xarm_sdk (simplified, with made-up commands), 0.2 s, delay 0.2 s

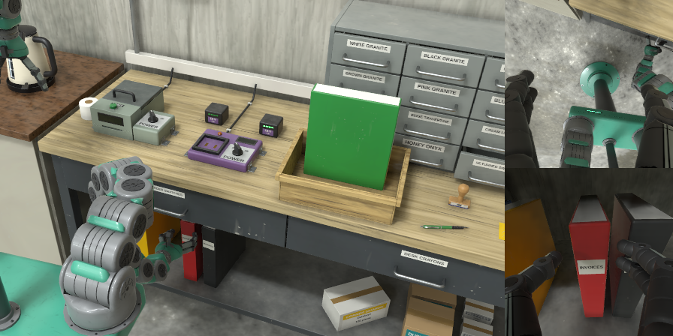R 639 -182 269, 98 -7 -17, -7 -100 0, 67, tips 0 -42 145, 12 42 146, -12 42 146. L 493 233 879, 0 1 -100, 13 -99 -1, 126, tips 0 75 145, 12 -74 147, -12 -74 147. Camera -753 -781 1648, 79 20 -58, 26 -97 2
right.set_servo_cartesian([639.0, -182.4, 269.3, -179.7, -80.1, -4.5])
right.set_gripper_position(453)
right.move_thumb(0.0, -42.4, 145.1)
right.move_index(11.5, 41.8, 146.4)
right.move_middle(-11.5, 42.0, 146.3)
left.set_servo_cartesian([492.6, 233.4, 878.5, -179.7, -0.2, 7.5])
left.set_gripper_position(850)
left.move_thumb(0.0, 75.1, 145.4)
left.move_index(11.5, -74.1, 146.5)
left.move_middle(-11.5, -74.1, 146.5)

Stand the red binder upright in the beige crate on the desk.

right.set_servo_cartesian([681.3, -184.3, 270.4, -179.2, -80.0, -4.9])
right.set_gripper_position(413)
right.move_thumb(0.0, -38.4, 145.1)
right.move_index(11.5, 37.8, 146.4)
right.move_middle(-11.5, 38.0, 146.3)
left.set_servo_cartesian([492.7, 233.2, 878.6, -179.6, -0.1, 7.5])
